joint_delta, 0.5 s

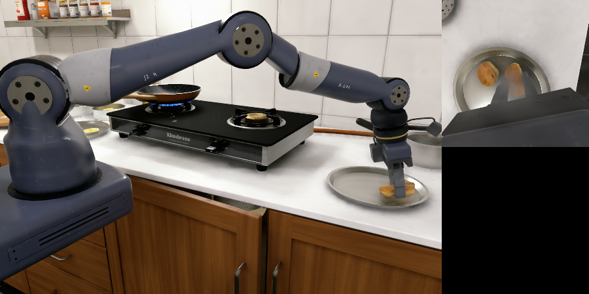R joints 43 82 22 -6 62 -155, 576 -510 890, 10 -22 -97, -91 -41 0, 30. Torso joints 590. Base. Camera -238 -602 1242, 76 56 -33, 58 -81 -1

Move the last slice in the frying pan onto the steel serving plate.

R500509495500496500515 B500500500
